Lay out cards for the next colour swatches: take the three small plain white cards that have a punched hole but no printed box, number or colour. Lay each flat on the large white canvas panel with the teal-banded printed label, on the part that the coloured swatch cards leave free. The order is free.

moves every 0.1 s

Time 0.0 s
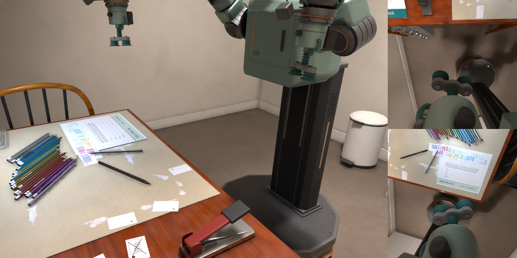C524 R445535472502599486415510552040e490464541 L556541401491600499476499597040e568446465

hold
R500502500 L500502500
R500508500e500509500 L500509500e500509500
R500517500e500518500 L500517500e501518501
R500523500e500522500 L500522500e500522500
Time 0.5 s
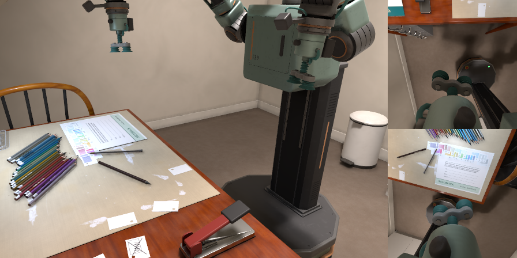C524 R445541472503599486415510552040e490468541 L555547401491600499476499597040e568450465

R500526500e498522500 L500526500e498522498
R500524500e499522500 L500524500e498521498
R500520500e500520500 L500520500e500520500
R501519500e500519500 L500519500e500519501
R501519500e500519500 L500519500e500520501
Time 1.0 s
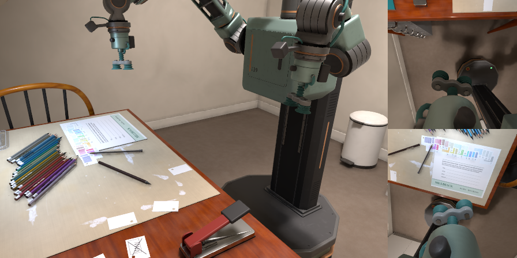C524 R445553472502599486415510552040e490480541 L555559401491600499476499597040e567462464

R500515500e502519500 L500515500e502519503
R500508500e503512500 L500507500e503513504
hold
R500499501 L501500501
hold
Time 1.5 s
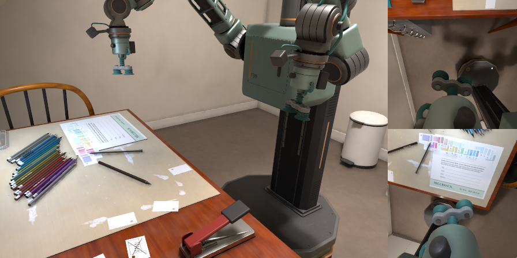C524 R445556472502599486415510552040e491485541 L555562401491600499476499597040e568467465

hold
R499498512 L491502496497503501500
R497495527 L481504493494507503500
R495494539 L473505491491510505500
R494493545 L468506489489512506500e497502496
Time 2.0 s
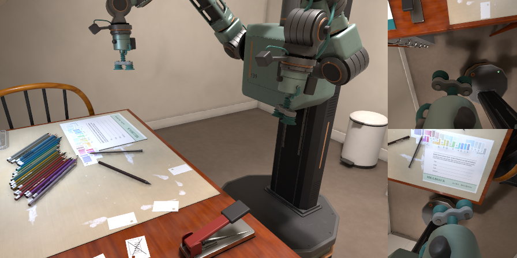C524 R444554485502599485415510551040e490481549 L546564398485598490487508599040e565469465

R495493545 L466507487488513506500e497502495
R496493541 L467508487488513507500
R496495532 L468508487488513507500e493505493
R497497522 L467508487487512506500e495503490
R499498511 L468509487487512506500e497503487
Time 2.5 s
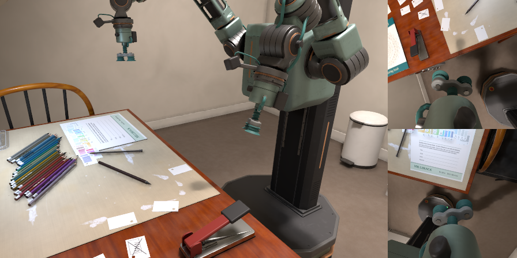C524 R442551503502599485415510551040e492476565 L528569390470592474509530595040e561471461

L469508487487512506500e495504486
L470508486487512505500e495505484
L471509487486512505500e492507485
L472509487486512505500
L472509487486511504500e487512487
